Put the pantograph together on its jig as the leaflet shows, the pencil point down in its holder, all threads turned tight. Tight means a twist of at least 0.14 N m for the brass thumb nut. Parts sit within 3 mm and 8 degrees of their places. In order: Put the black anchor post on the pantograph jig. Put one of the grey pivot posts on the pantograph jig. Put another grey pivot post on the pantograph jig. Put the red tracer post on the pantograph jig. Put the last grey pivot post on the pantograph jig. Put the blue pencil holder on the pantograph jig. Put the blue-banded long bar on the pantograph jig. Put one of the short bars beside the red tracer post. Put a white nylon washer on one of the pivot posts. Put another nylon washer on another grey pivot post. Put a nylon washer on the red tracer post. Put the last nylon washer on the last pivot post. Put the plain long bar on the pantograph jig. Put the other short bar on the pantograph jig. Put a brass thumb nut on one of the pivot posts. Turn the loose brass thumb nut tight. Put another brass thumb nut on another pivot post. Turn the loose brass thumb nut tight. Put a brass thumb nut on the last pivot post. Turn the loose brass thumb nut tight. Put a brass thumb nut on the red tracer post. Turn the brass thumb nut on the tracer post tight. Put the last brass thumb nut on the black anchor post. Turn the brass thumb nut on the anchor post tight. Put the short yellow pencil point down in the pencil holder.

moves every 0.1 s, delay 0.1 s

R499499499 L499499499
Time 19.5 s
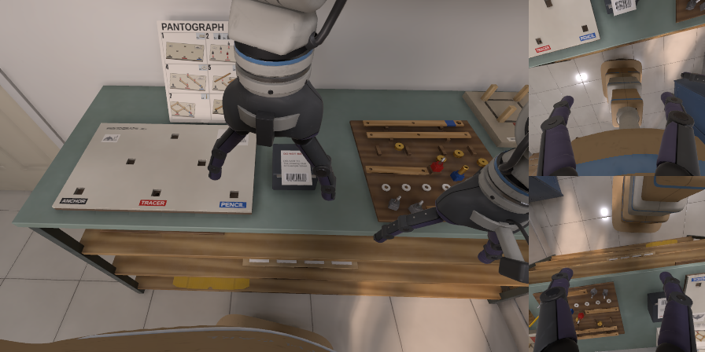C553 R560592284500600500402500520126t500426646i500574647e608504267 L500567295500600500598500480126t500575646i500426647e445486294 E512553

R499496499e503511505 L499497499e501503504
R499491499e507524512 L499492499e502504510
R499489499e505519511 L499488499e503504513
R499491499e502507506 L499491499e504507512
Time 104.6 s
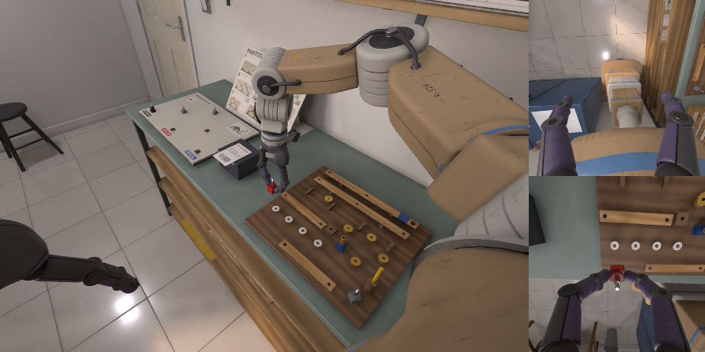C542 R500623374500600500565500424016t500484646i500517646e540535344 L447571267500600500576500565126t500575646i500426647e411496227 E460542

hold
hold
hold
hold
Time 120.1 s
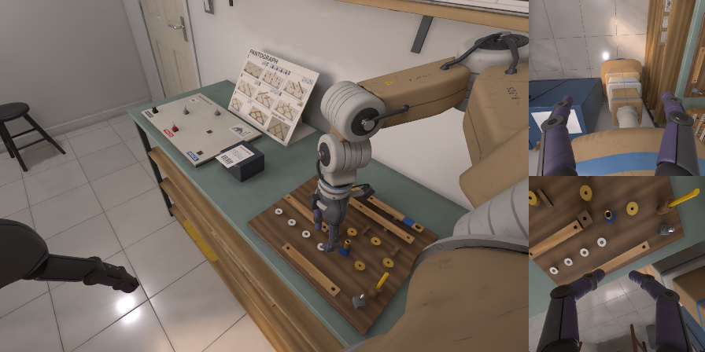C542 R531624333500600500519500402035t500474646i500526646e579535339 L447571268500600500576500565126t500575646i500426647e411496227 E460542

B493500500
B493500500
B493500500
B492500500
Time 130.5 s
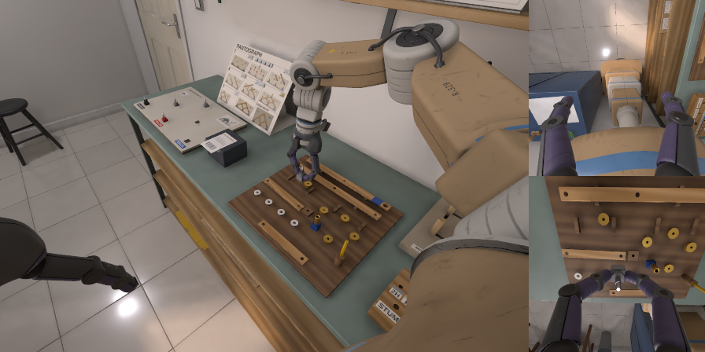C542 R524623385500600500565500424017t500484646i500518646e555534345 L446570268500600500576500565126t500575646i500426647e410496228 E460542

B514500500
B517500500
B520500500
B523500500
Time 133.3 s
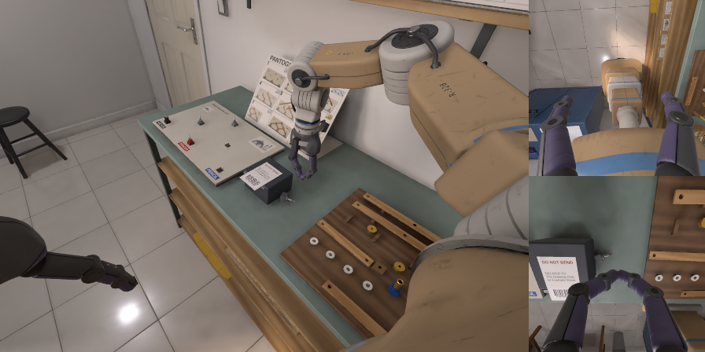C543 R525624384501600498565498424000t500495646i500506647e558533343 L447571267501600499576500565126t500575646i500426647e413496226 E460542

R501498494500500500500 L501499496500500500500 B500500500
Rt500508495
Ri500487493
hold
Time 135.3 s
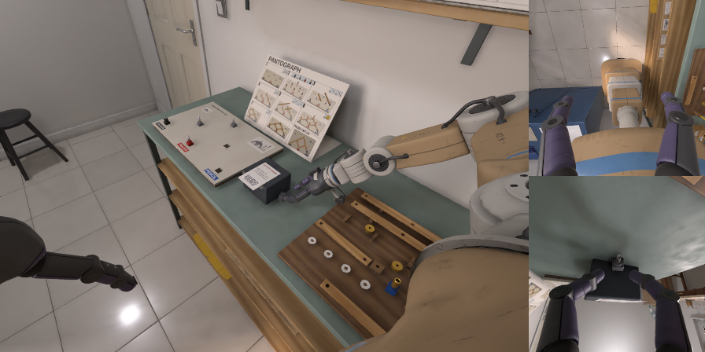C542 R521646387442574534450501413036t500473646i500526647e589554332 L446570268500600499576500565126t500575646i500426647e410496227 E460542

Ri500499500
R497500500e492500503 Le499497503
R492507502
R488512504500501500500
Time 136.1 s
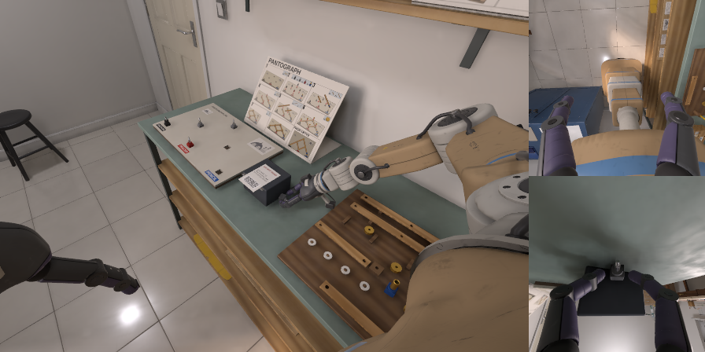C542 R515655390442574534449500414034t500474646i500525647e581561335 L446572268500600499576500565126t500575646i500426647e410497228 E460542

R497503500
hold
hold
Rt500504501i500495500
hold
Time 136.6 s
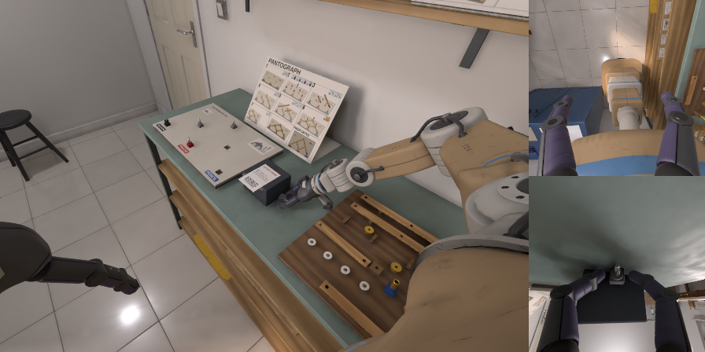C542 R514656391442574534449500414033t500475646i500525647e579562336 L446572268500600499576500565126t500575646i500426647e410497228 E460542

Rt500505500i500495500
Rt500506500i500495500
Rt500506500i500495500
Rt500505500i500495500
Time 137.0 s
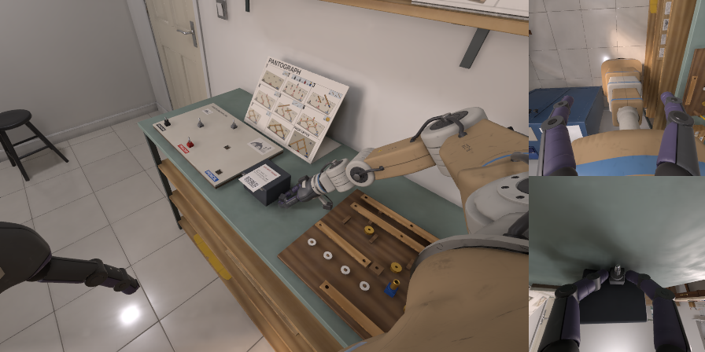C542 R514656391442574534449500414020t500481646i500519647e579562335 L446572268500600499576500565126t500575646i500426647e410497228 E460542

Rt500502499i500497499
Rt500505498i500492497
Rt500509496i500486494
Rt500510496i500485494
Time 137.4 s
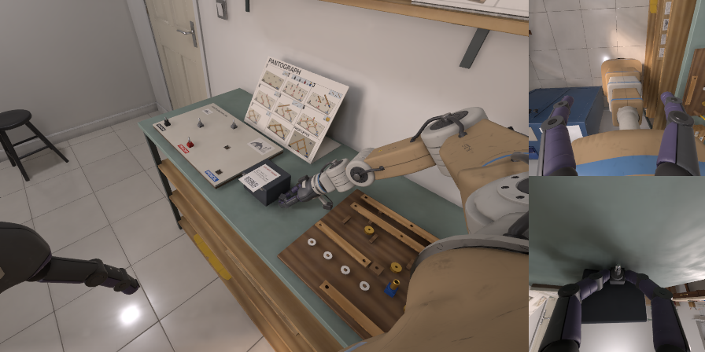C542 R514656391442574534449500414018t500483646i500517647e579562335 L446572268500600499576500565126t500575646i500426647e410497228 E460542

Rt500511496i500485494
hold
hold
R503490496
R506482494501500500500
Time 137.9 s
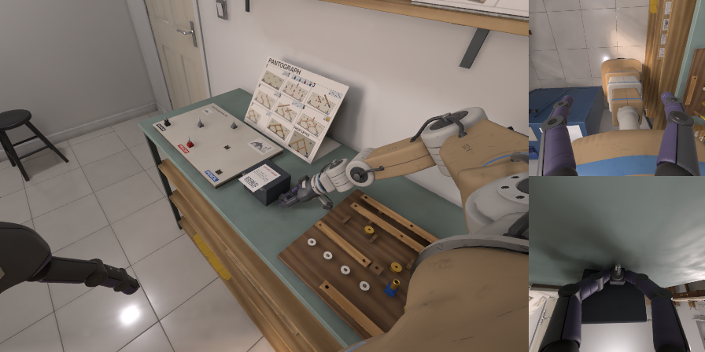C542 R515655390442574534449500414016t500484646i500517646e581562335 L446572268500600499576500565126t500575646i500426647e410497228 E460542

R507479493503498496500
R507481493507495490500
R505486492512489480500
R503491492515485472500
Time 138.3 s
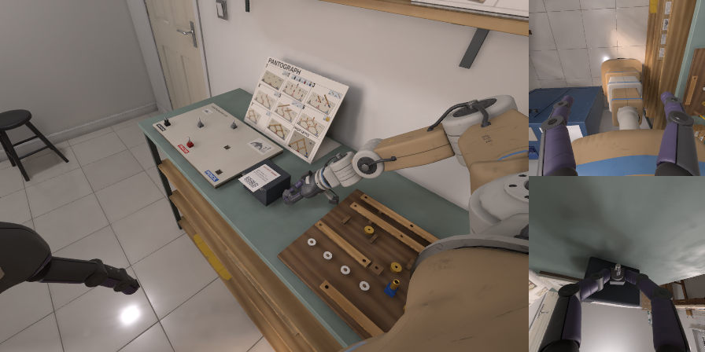C542 R518648388451579538457516411016t500484646i500517646e585555335 L446572268500600499576500565126t500575646i500426647e410497228 E460542

R502492492516482468500
R503492492515481466500e478493512
R503492492514480464500e470493515
R503493492512480463500e461496516
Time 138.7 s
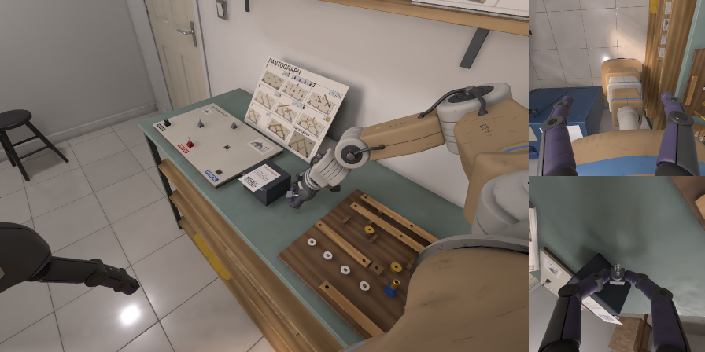C542 R520646385479586547497547412016t500484646i500517646e579552339 L446572268500600499576500565126t500575646i500426647e410497228 E460542

R503497492509480462500e450499516
R502501493507481462500
R502504493505481462500
R503505492503481461500
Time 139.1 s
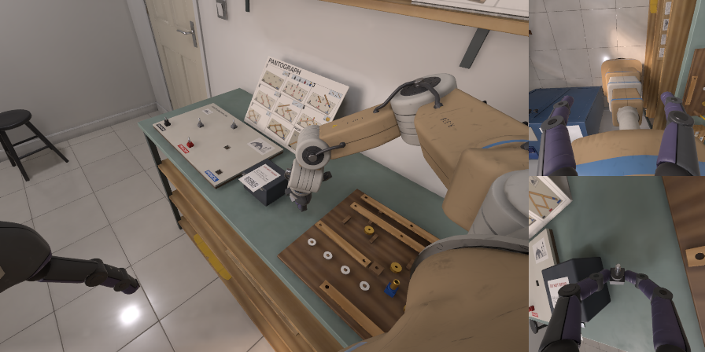C542 R522646383509583555547545424016t500484646i500517646e558552344 L446572268500600499576500565126t500575646i500426647e410497228 E460542

R503506492501482461500
R503506492500484461500
R502505493499488467500
R501503493499491475500
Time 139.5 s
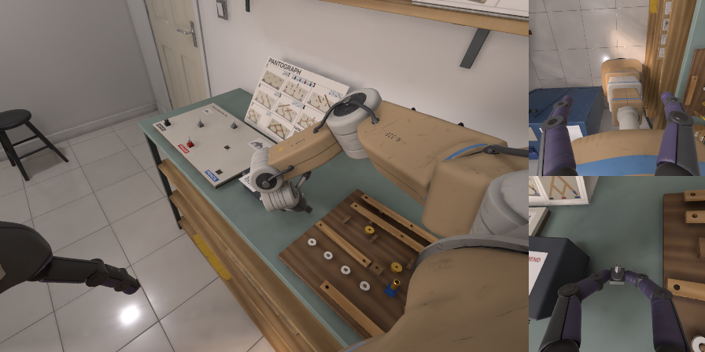C542 R525649381536571560579511440016t500484646i500517646e534560340 L446572268500600499576500565126t500575646i500426647e411497228 E460542

R501501495499495486500
hold
hold
R500499498
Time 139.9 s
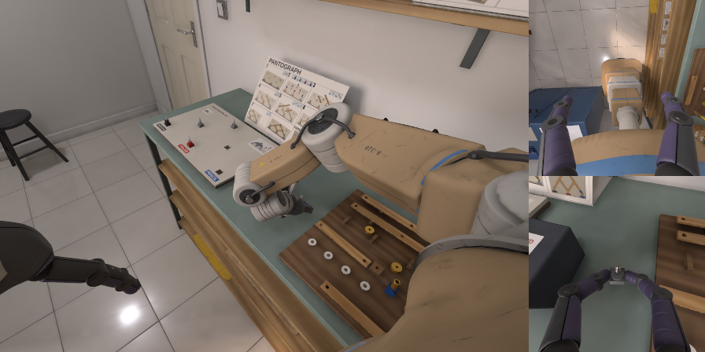C542 R525650380542567561582501443016t500484646i500517646e529562338 L447572268500600499576500565126t500575646i500426647e411497228 E460542

hold
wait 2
R500499497
hold
hold
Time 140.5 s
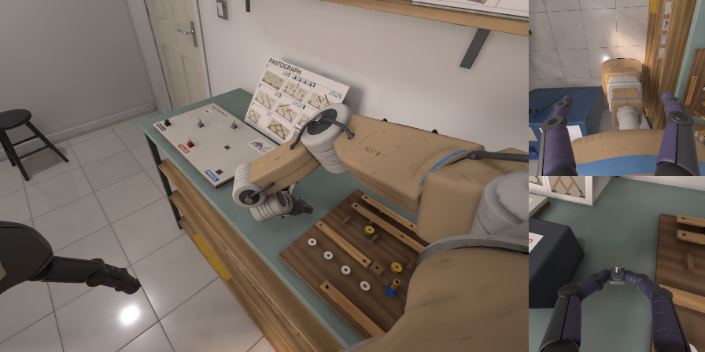C542 R525650380542567561582501443016t500484646i500517646e529563338 L446572268500600499576500565126t500575646i500426647e411497228 E460542

hold
R500505499
R500512499
R500512498
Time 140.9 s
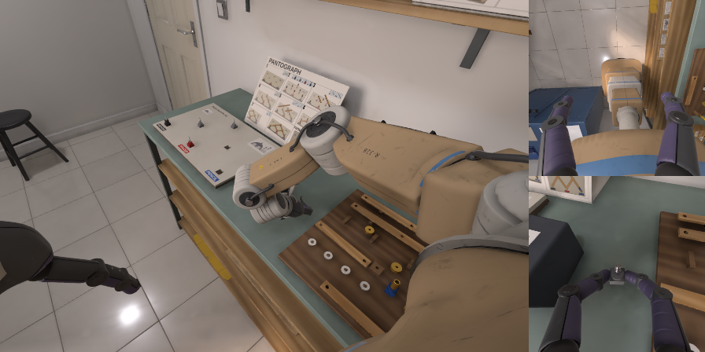C542 R525653380542567561582501443016t500484646i500517646e528565337 L446572268500600499576500565126t500575646i500426647e411497228 E460542

R500507498t500508497i500489496
Rt500503499i500496499
Rt500499500i500501500
R501498498t500497500i500503500
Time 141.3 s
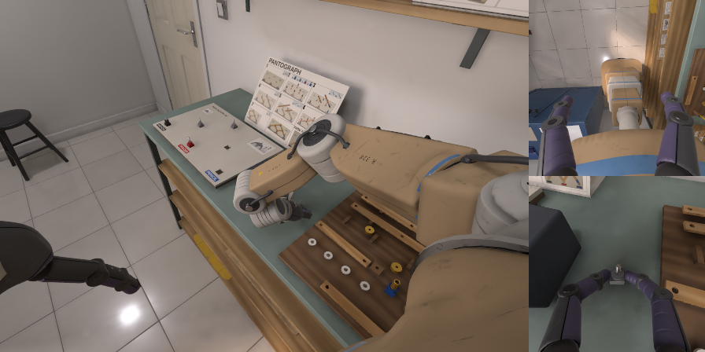C542 R525655380542567561582501443019t500483646i500518647e527566336 L446572268500600499576500565126t500575646i500426647e411497228 E460542

Rt500495500i500505500
Rt500491500i500508500
R500498499t500493500i500505500
hold
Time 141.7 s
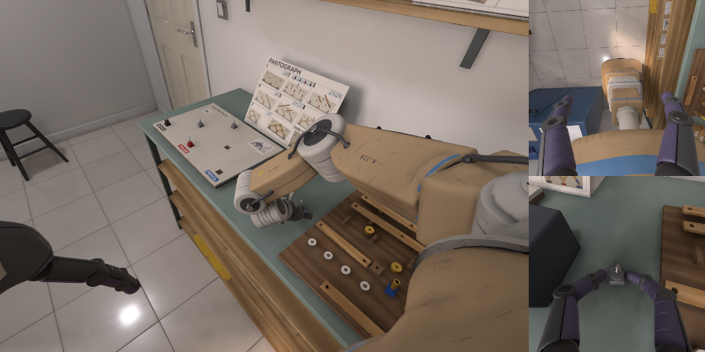C542 R525655380542567561582501443034t500474646i500525647e527566336 L446572268500600499576500565126t500575646i500426647e411497228 E460542

R500498499499500500500
R501497499493500504500
R502496500486500510500
R503494501478501516500
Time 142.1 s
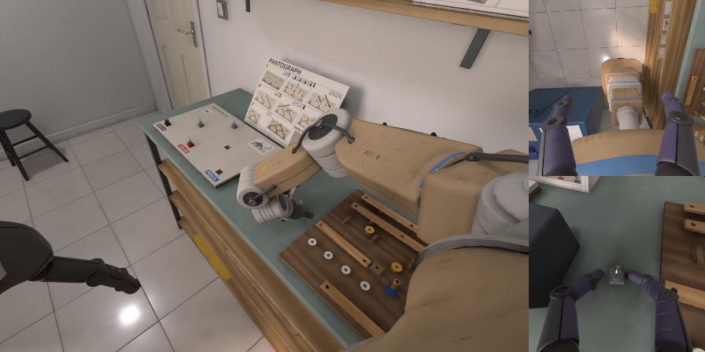C542 R525655380538575554582500443035t500473646i500525647e533562340 L447572268500600499576500565126t500575646i500426647e411497228 E460542

R503493502472501520500
R502494502469500522500t500501500
R502495503470499522500
R501496503475499519500
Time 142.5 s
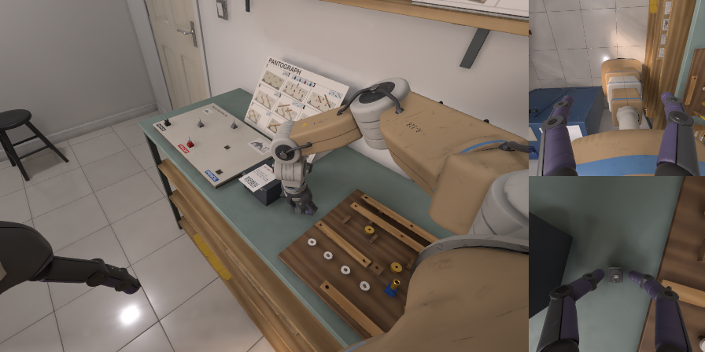C542 R526655380514597518582499443034t500474646i500525647e552553344 L446572268500600499576500565126t500575646i500426647e410497228 E460542

R501497502481500515500
R500497500489500509500
hold
hold
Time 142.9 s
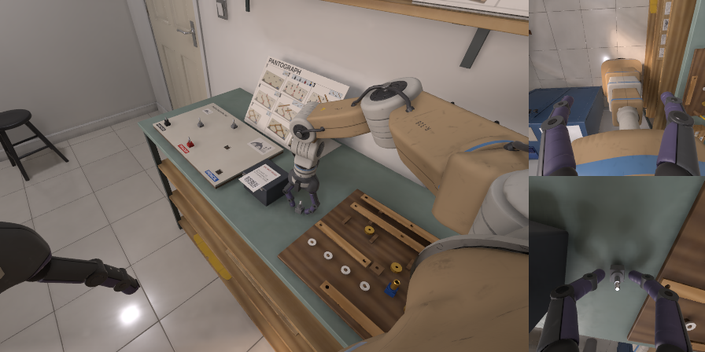C542 R525654380500600500582500443034t500474646i500525647e553554344 L446572268500600499576500565126t500575646i500426647e410497228 E460542

hold
hold
Rt500505500i500495500
hold
Rt500505500i500495500
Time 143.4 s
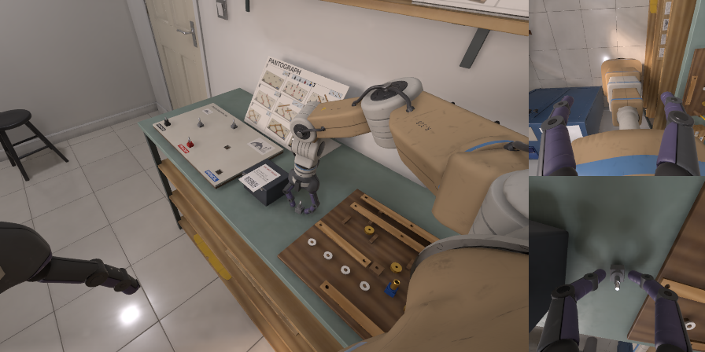C542 R525654380500600500582500443027t500478646i500522647e553554344 L446572268500600499576500565126t500575646i500426647e410497228 E460542

Rt500505500i500495500
Rt500505500i500495500
Rt500505500i500495500
Rt500502499i500497499
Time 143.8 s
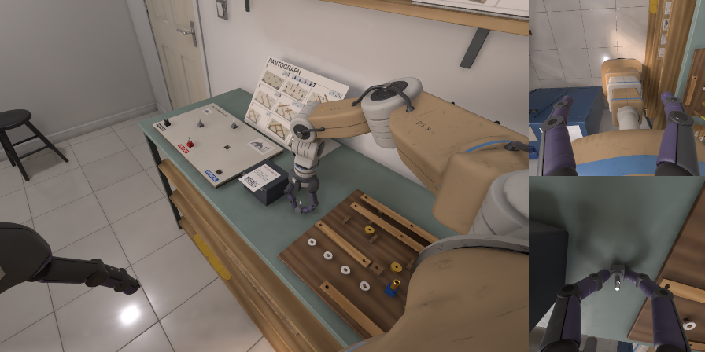C542 R525654380500600500582500443019t500483647i500518647e553554344 L446572268500600499576500565126t500575646i500426647e410497228 E460542

Rt500505498i500492497
Rt500508496i500487494
Rt500510496i500485494
Rt500510496
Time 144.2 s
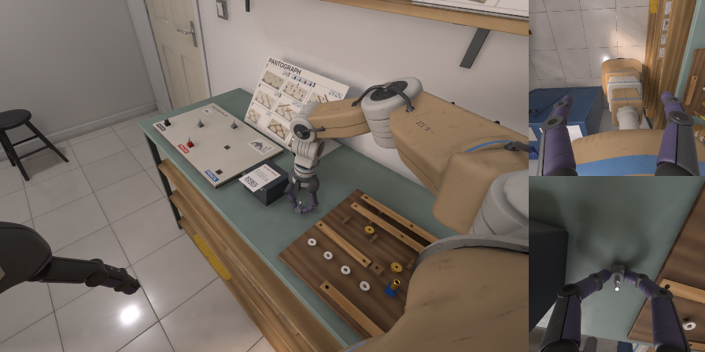C542 R525654380500600500582500443017t500483646i500517646e553554344 L446572268500600499576500565126t500575646i500426647e410497228 E460542

hold
hold
R500489498
R500477498
R500461498
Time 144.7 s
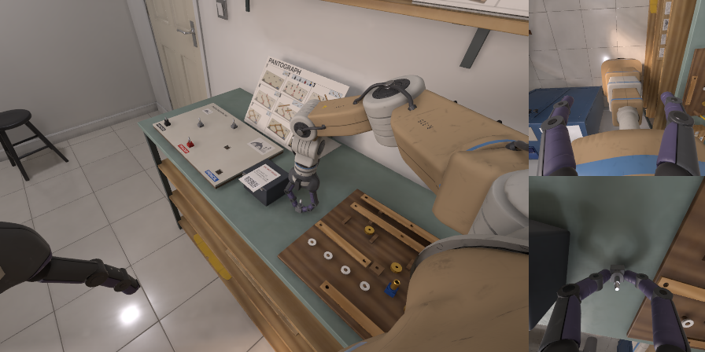C542 R525650380500600500582500443017t500483646i500517646e555551344 L446572268500600499576500565126t500575646i500426647e410497228 E460542

R500449498500501500500
R499441502500506500500
R498445505500513499500e496471501
R497463508500517500500e489478501
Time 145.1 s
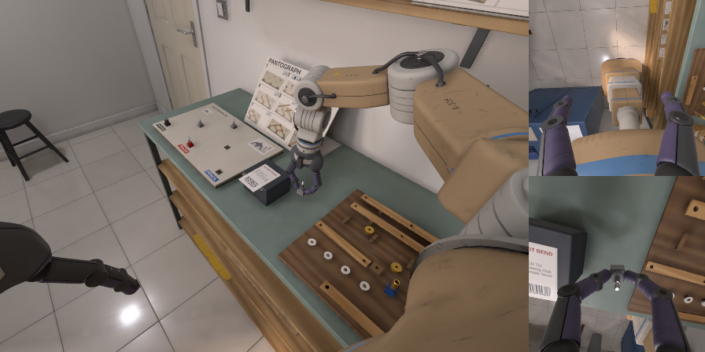C542 R525629382500600501577501436016t500483646i500517646e559539344 L446572268500600499576500565126t500575646i500426647e410497228 E460542

R497483508500517500500e485490500
R498495505500511500500
R499498501500505499500
hold
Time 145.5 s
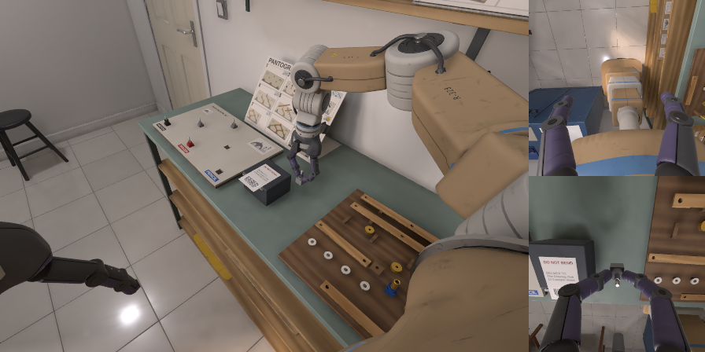C542 R524625385500600501565501424013t500485645i500515646e556536344 L446572268500600499576500565126t500575646i500426647e410497228 E460542

hold
hold
B502500500
B506500500
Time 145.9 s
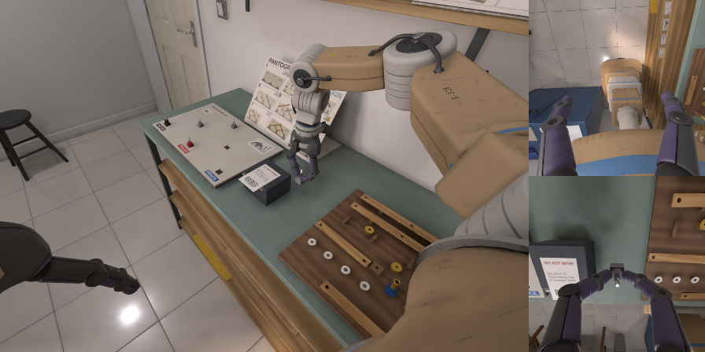C542 R524625385500600501565501424013t500485645i500515646e555537345 L446572268500600499576500565126t500575646i500426647e410497228 E460542

B511500500
B516500500
B520500500
B524500500
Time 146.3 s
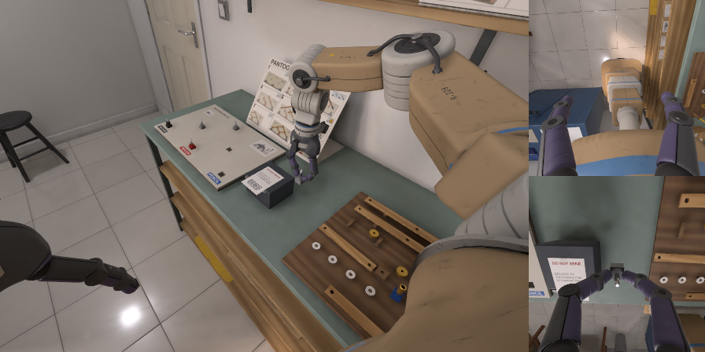C542 R524625385500600501565501424013t500485645i500515646e555537345 L446572268500600499576500565126t500575646i500426647e410497228 E460542

B528500500
B532500500
B535500500
B539500500
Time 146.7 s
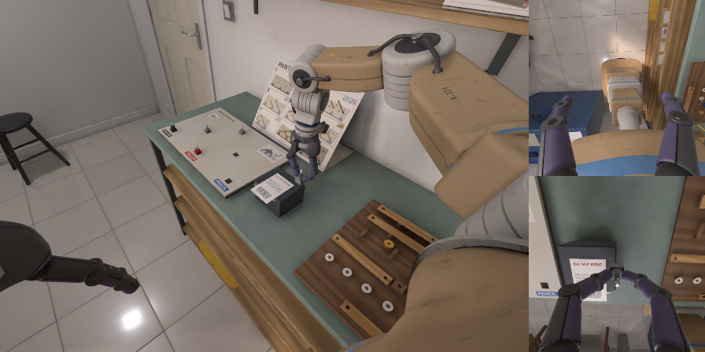C542 R524625385500600501565501424013t500485645i500515646e555537345 L446572268500600499576500565126t500575646i500426647e410497228 E460542

B542500500
B543500500
B546500500
B546500500
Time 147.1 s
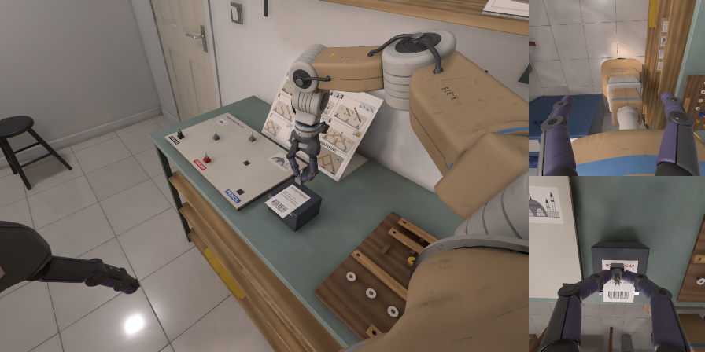C542 R524625385500600501565501424013t500485645i500515646e555537345 L446572268500600499576500565126t500575646i500426647e410497228 E460542

B547501500
B547501500
B547500500
B545500500
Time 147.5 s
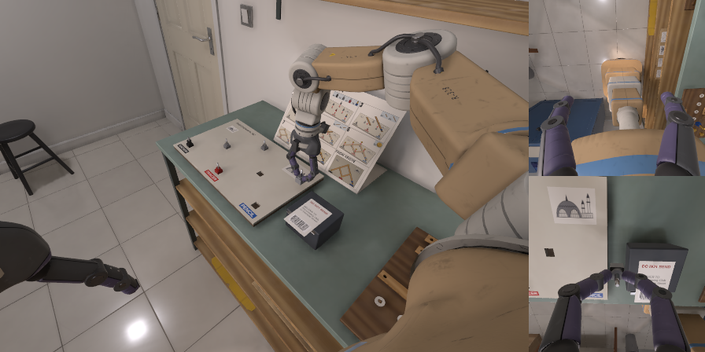C542 R524625385500600501565501424013t500485645i500515646e556537344 L446572268500600499576500565126t500575646i500426647e411497228 E460542

B545500500
B544500500
B541500500
B539500500
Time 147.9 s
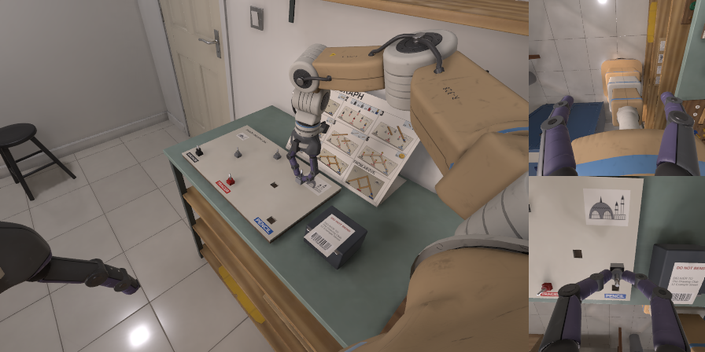C542 R524625385500600501565501424013t500485645i500515646e556536344 L446572268500600499576500565126t500575646i500426647e410497228 E460542

B535500500
B533500500
B529500500
B525500500
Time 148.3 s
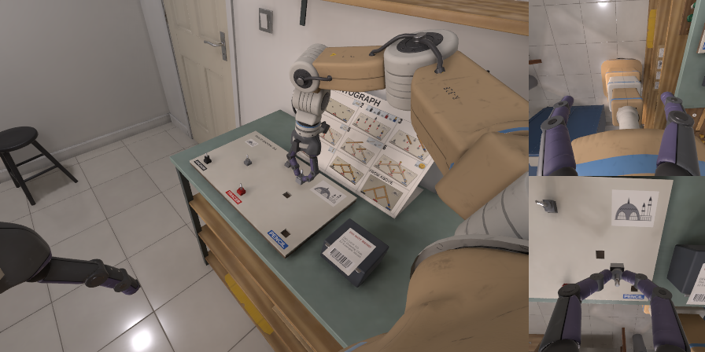C542 R524625385500600501565501424013t500485645i500515646e556536344 L446572268500600499576500565126t500575646i500426647e410497228 E460542

B520500500
B516500500
B512500500
B507500500
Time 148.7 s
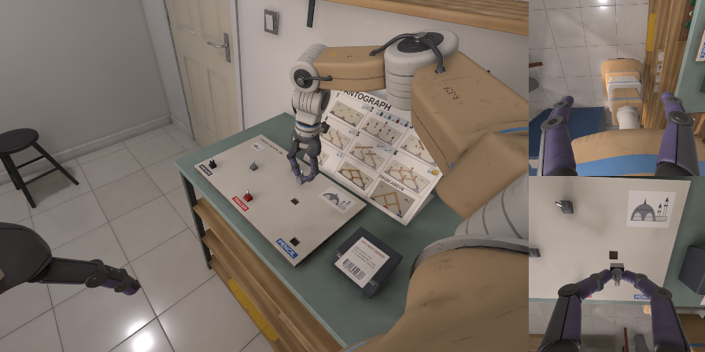C542 R524625385500600501565501424013t500485645i500515646e556536344 L446572268500600499576500565126t500575646i500426647e411497228 E460542

hold
R501498497
hold
hold
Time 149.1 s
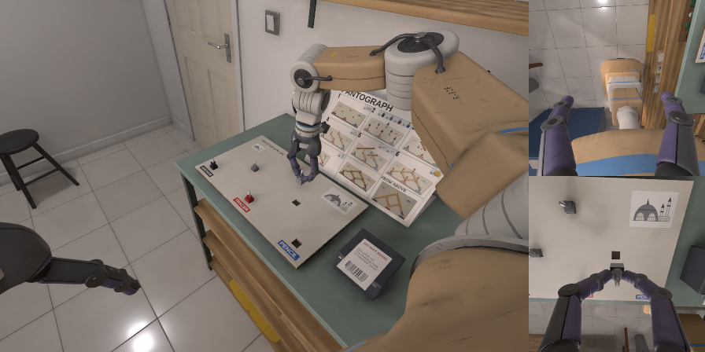C542 R524625385500600501565501424013t500485645i500515646e556536345 L446572268500600499576500565126t500575646i500426647e410497228 E460542

hold
R499508498502500500500
R499519498504500499500
R499532498506500499500
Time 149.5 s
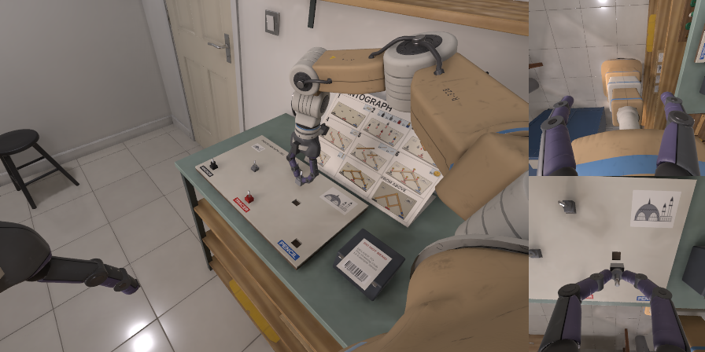C542 R524629385501600504565502424013t500485645i500515646e556539345 L446572268500600499576500565126t500575646i500426647e410497228 E460542

R498539498507500499500
R498535497506500499500
R498525498505500499500
R499512498
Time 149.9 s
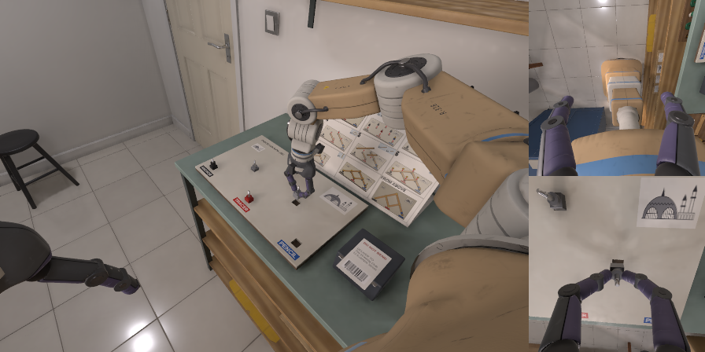C542 R523644385503599511565507424013t500485645i500515645e555546344 L446572268500600499576500565126t500575646i500426647e410497228 E460542

R500503498
hold
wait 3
R500497499
hold
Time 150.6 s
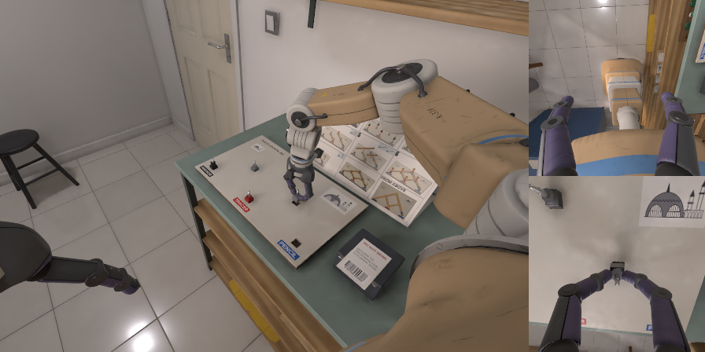C542 R523645385503599512565508424013t500485645i500515645e555547344 L446572268500600499576500565126t500575646i500426647e410497228 E460542

hold
hold
R500502498
R500505497501500501500
R500505497
